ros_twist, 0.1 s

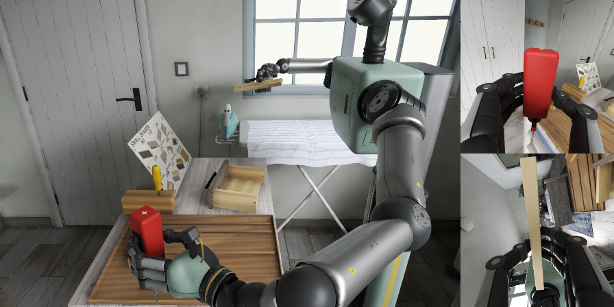R 378 -321 427, 22 97 -5, -18 -1 -98, 8, tips 0 -15 145, 23 11 146, 0 11 146, -23 11 146. L 643 577 336, 80 -60 1, -60 -80 1, 35, tips 0 27 144, 23 -26 146, 0 -26 147, -23 -26 147. Base. Camera 482 1022 725, 2 -91 -42, -100 -2 -2

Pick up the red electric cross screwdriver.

right_twist: {linear: {x: -0.011, y: 0.045, z: -0.058}, angular: {x: -0.04, y: 0.61, z: 0.11}}
right_gripper: {position: 0.000}
right_thumb: {thumb_x: 0.000, thumb_y: 0.000, thumb_z: 0.000}
right_index: {index_x: 0.000, index_y: 0.000, index_z: 0.000}
right_middle: {middle_x: 0.000, middle_y: 0.000, middle_z: 0.000}
right_ring: {ring_x: 0.000, ring_y: 0.000, ring_z: 0.000}
left_twist: {linear: {x: 0.086, y: -0.187, z: -0.048}, angular: {x: -0.02, y: 0.03, z: 0.35}}
left_gripper: {position: 0.021}
left_thumb: {thumb_x: 0.000, thumb_y: 0.000, thumb_z: 0.000}
left_index: {index_x: 0.000, index_y: 0.000, index_z: 0.000}
left_middle: {middle_x: 0.000, middle_y: 0.000, middle_z: 0.000}
left_ring: {ring_x: 0.000, ring_y: 0.000, ring_z: 0.000}
cmd_vel: {linear: {x: 0.000, y: 0.000}, angular: {z: 0.00}}
